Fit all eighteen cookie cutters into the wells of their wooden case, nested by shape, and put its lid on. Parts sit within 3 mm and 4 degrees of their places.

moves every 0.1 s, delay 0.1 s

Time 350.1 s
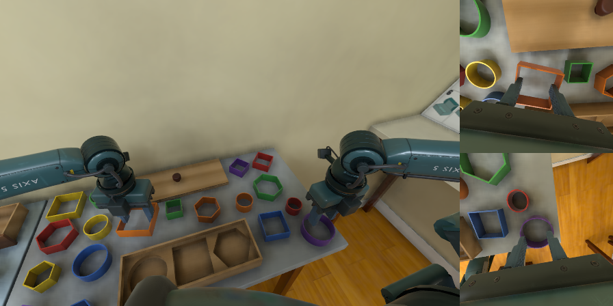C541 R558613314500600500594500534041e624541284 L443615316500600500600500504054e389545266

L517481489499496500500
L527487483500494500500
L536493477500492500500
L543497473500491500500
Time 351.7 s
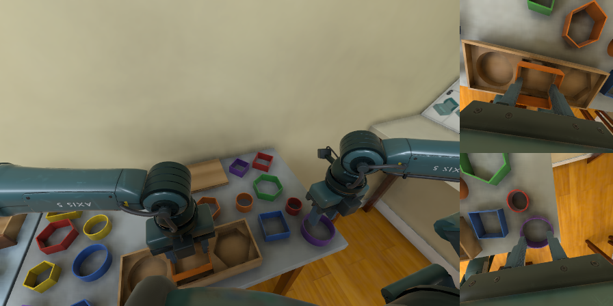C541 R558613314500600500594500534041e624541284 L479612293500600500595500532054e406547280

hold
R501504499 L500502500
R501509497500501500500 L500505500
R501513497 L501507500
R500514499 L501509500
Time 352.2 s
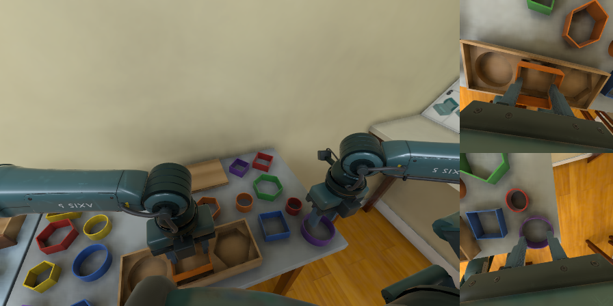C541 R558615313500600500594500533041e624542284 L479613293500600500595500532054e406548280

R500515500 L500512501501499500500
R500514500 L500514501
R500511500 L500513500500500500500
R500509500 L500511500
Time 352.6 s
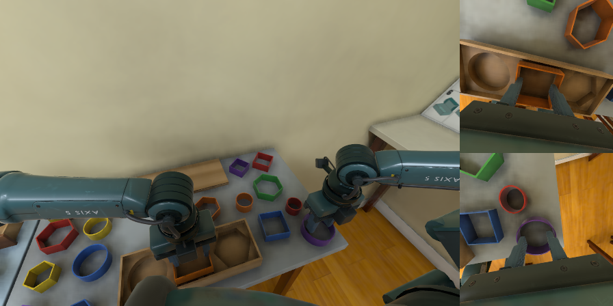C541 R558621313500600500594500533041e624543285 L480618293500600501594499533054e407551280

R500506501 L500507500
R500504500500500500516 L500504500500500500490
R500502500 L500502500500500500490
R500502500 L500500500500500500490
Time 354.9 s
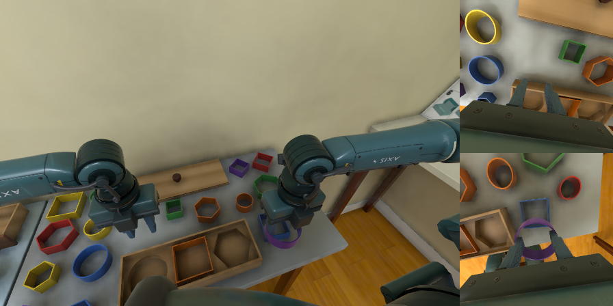C541 R526609304500600500595500531052e597546316 L446610306500600502596499530035e385543261

R445500485e435508532 L452500520501501501500
R446500485500501500500e434507525 L453500519501501501500
R445499484500502501500e434507518 L452500519501502501500
R445499485e437504512 L452500519
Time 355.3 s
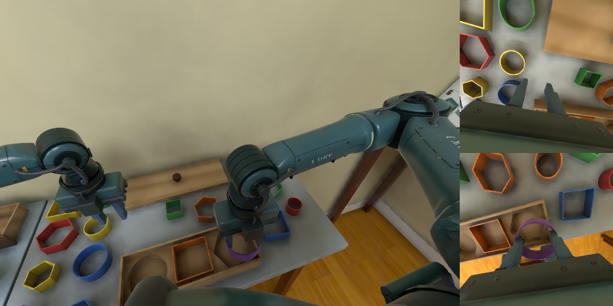C541 R503609298500600500596499529052e569548327 L426609314500600502596500528035e380542254

R445500485499501501500 L452499519501501500500
R446500485 L453500519
R446500485500501501500 L453500519500501500500
R446500485500502501500 L453501519500502501500
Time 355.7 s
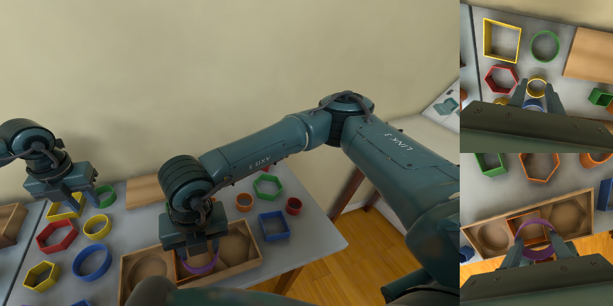C541 R480609292500600500596500527052e543550327 L406609322500600503596499526035e378542251

R452501487 L458502517501502501500
R459501489 L464505515
R471503493 L475507511
R483505496 L485509506
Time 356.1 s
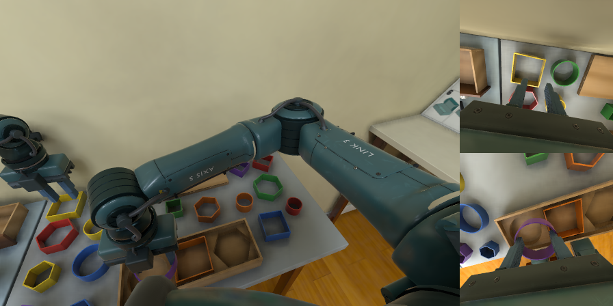C541 R461609287500600500597500525052e526551323 L389610328499600503597500524035e379544253

R492506499500501500500 L493508503
R497505500 L498506501
R500504500 L500504500
R501503500
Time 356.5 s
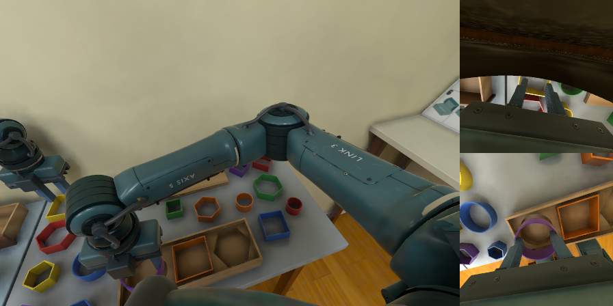C541 R458611286500600500597500524052e524552322 L387614329499600503597500524035e380545254

L500500500
hold
hold
R499503501 L499500499
R499507501501499500500 L497500497
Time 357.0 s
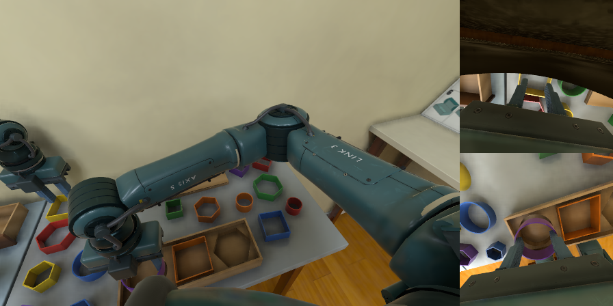C541 R458612286500600500597500524052e524552322 L387614329499600503597500524035e380545254

R499509501 L497504497
R500509500501500500500 L499508499e500500499
R500512500 L500511500e501501501
R500515500 L500511501
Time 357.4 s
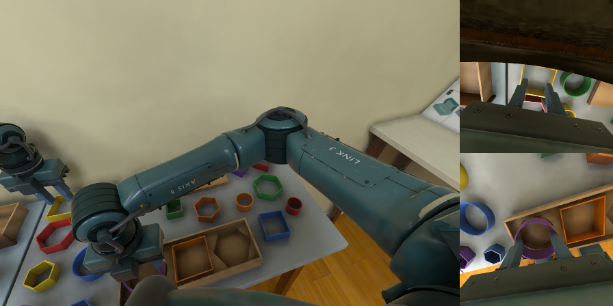C541 R458616286500600501597500525052e524554321 L386616328499600503597500524035e379545253

R500514500 L500513500
R500511500 L500513500
R500507501 L500510500
R500503500500500500490 L500506500
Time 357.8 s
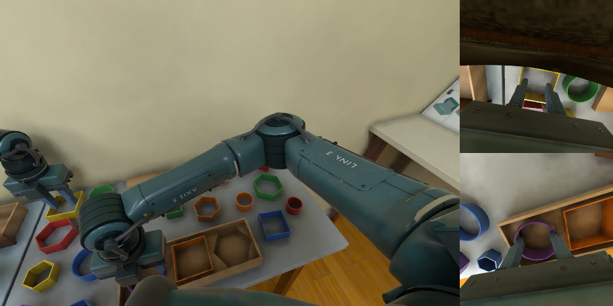C541 R458621286500600501597500525052e524556321 L386621328499600503597500524035e380547254

R500501500500500500490 L500505499
R500501500500500500493 L500504500500499500516
L500503500
L500502500
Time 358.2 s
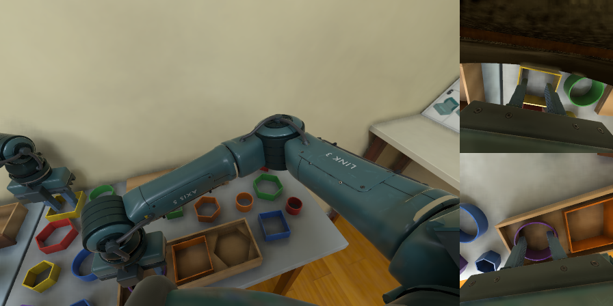C541 R458621286500600501597500525040e524556321 L386622328499600503597500525044e380548254

hold
hold
R500495500 L500497500
R500488500 L500492500
R501480500 L500483500
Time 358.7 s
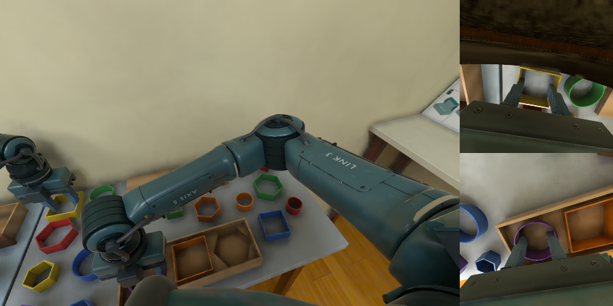C541 R458620286500600501597500525040e524555321 L386622328499600503597500525047e380547254

R502477502 L501477499
R507479506 L504474499
R515484512 L509476497
R525491521 L519481493
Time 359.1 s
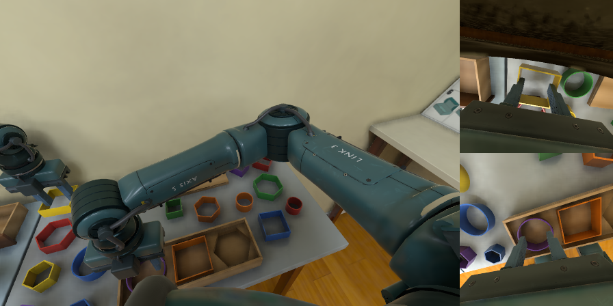C541 R460611288500600501597500525040e527551323 L387613328499600504597500525047e379543252

R533496528 L529487488
R538500532 L539493485500499500500
R541500534 L547498482
R542501536 L550501480
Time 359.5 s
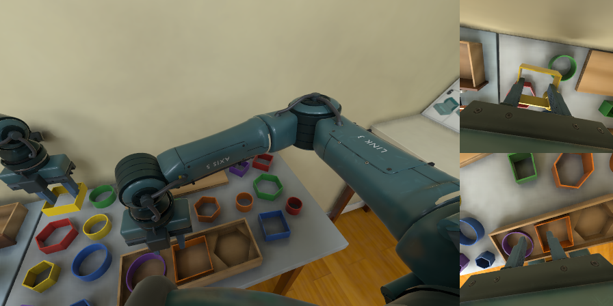C541 R474610300500600501597500525040e546549328 L400608323499600504597500526047e378541250

R542500536 L550501480499499500500
R543500536 L551500480499498499500e505496509
R542500535500499500500 L551500480
R542500536 L551500480500499500500
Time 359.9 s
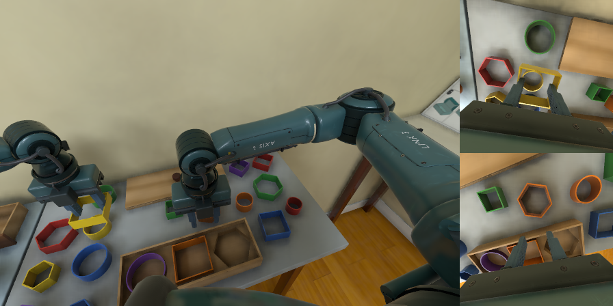C541 R492610315500600501597500525040e568547327 L421608315499600503596500528047e379541253

R542500536 L552501480500499500500
R542500536 L551500481
R541500536 L550500481500499499500
R542500536 L550500480500498500500
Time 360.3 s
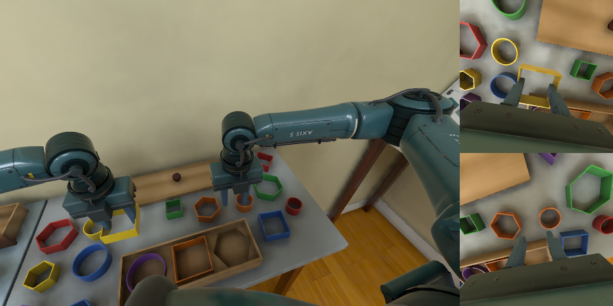C541 R509610329500600500597500526040e585546322 L443608307499600504596500529047e385542262

R541501536 L551500480
R537502532 L551500480499499500500
R531504527 L550500481499499499500
R522506519 L545501482
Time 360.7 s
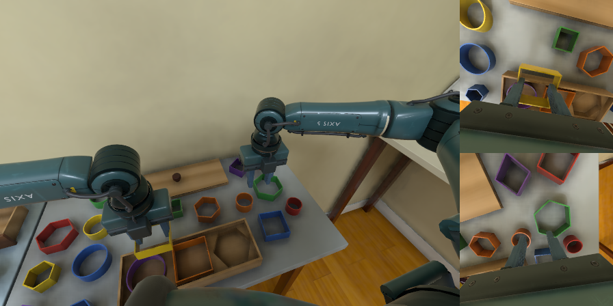C541 R526611343500600500597500526040e596545316 L464609299498600503595500531047e397543273

R514508511500500500500 L537502485500499499500
R506508505 L527503489
R502506502 L517504494
L508505498
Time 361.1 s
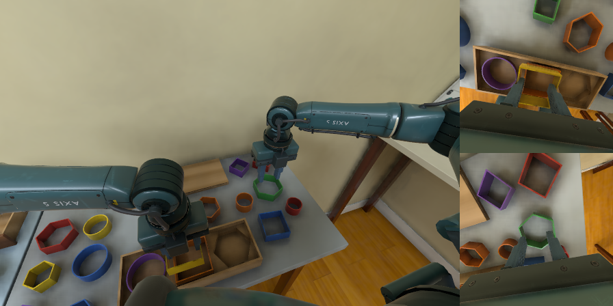C541 R531614347500600500597500526040e597546315 L478609293499600503595500532047e406545280

L503506499500500500500
R500500500 L500504500
L499503500
hold
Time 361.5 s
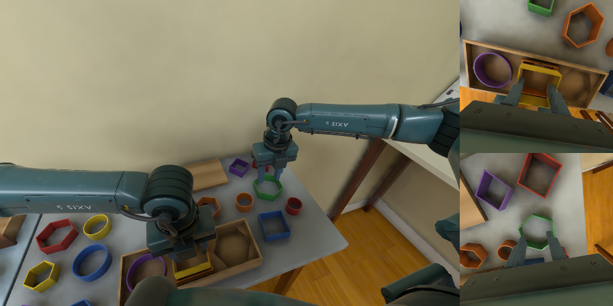C541 R531614348500600500597500526040e597546315 L480611293499600503595500532047e406546280

L500501500
hold
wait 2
R501504499 L500502501
R502508499 L500504501500499500500
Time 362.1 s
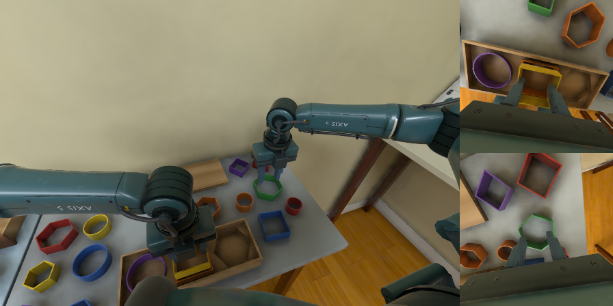C541 R531614348500600500597500526040e597546315 L480612293499600503595500532047e407547280

R502511499 L501507501
R501513500 L501509500
R500514500 L500512500
R499513500 L500514500
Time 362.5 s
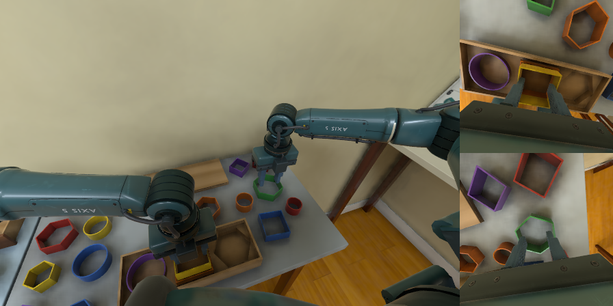C541 R531619347500600500597500526040e597548315 L480615293499600503594500533047e407549280

R499510500 L500514500
R500507500 L500511499
R500505500 L500507500
R500503500500499500518 L500504500500500500490
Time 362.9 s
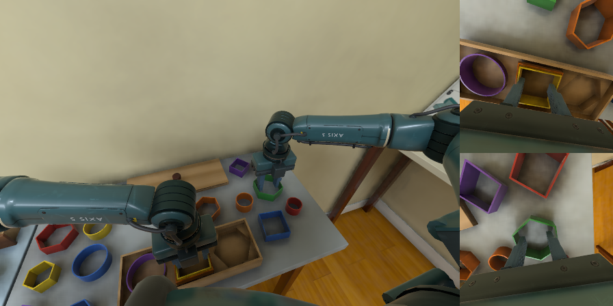C541 R531623347500600500597500526040e596550315 L480620293499600503594500533047e407551280

R500503500 L500501500500500500490
R500502500500500500500e499497501 L500500500500500500493
hold
hold
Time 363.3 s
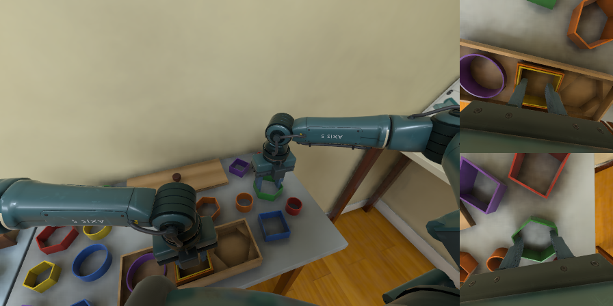C541 R531624347500600500596500526054e596549316 L480621293499600503594500533035e407552280

hold
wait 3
R500497500 L500495500
R500492500 L500489500
R500483500 L499481500
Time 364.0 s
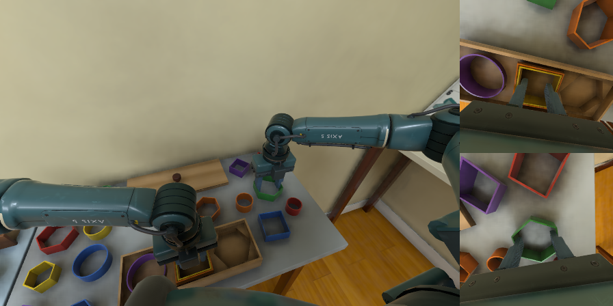C541 R531623347500600500596500526054e596549315 L480620293499600503594500533035e407551280

R500477499 L497476500
R498474496500501500500 L491478500
R495476492500502500500 L482484500
R490482483500505500500 L470491500
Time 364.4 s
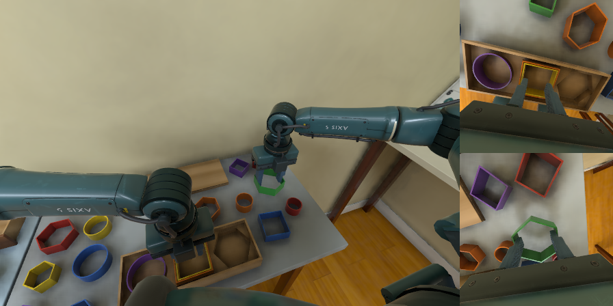C541 R531614346500600500597500525054e597546315 L477611293499600503594500533035e403546278

R484489473500508500500 L460496500
R478495464500510500500 L453500499499499500500
R475498458500512500500 L449501499
R473500454499513500500 L448501500499499500500e466493462
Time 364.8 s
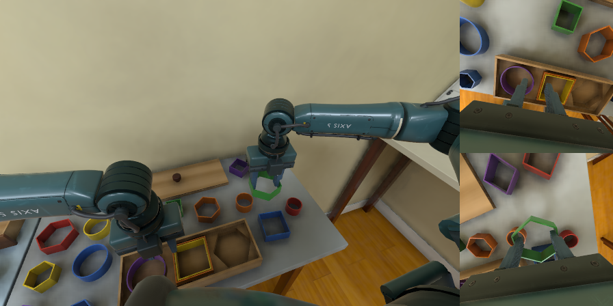C541 R523610334500600501599500514054e595546317 L460610293500600502594500534035e388544265

R472501453499513500500 L447500500
R472501453499513500500e474503514 L448500500499500500500
R473501454500513500500 L448500499
R476501460500512500500 L454502500499499500500
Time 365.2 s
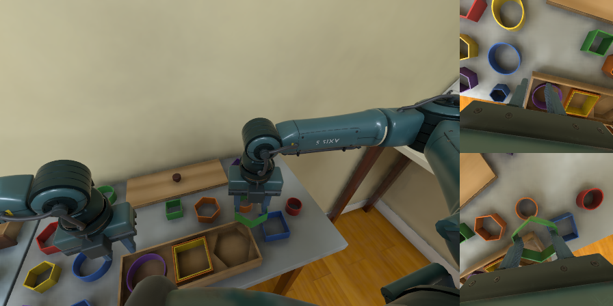C541 R512610315500600501600500495054e584547322 L438609293500600501594499534035e376541248

R480502466499510500500 L461505500499499500500
R486503476499507501500 L473508500
R491504485500505501500 L484510500
R496506493 L492509500
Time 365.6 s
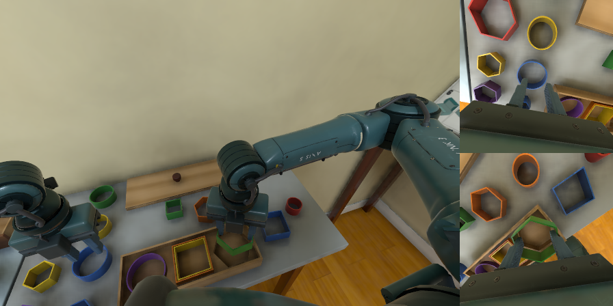C541 R504610303499600501598501483054e575550325 L424612292501600500594499535035e373542239

R498506498 L497506500
R499504500 L500503500
R500502500
hold
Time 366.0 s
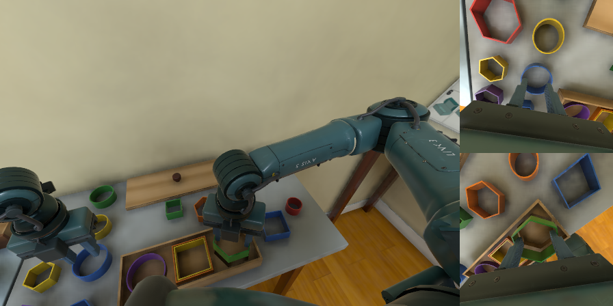C541 R503612301499600501598501481054e574551325 L423614292500600500594500535035e372543238

R500501500
R500501500
hold
hold
R500501500 L500504500500501500500
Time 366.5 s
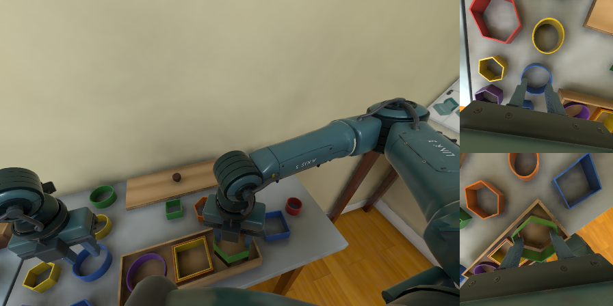C541 R504613301499600501598501481054e574551325 L423614292500600500594500535035e372543239

R500503500 L500508499500502500500
R500506500 L500511499
R499509500 L500512500
R499512500 L500512500
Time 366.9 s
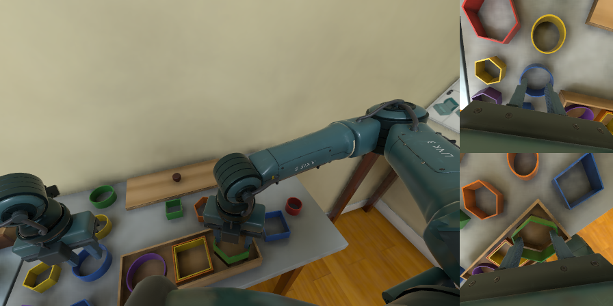C541 R503615301499600501598501481054e574552325 L423618292500600500594500533035e373545239

R500514500 L500512500
R500513500 L500510500
R500511500 L500507500
R500507500 L500504500
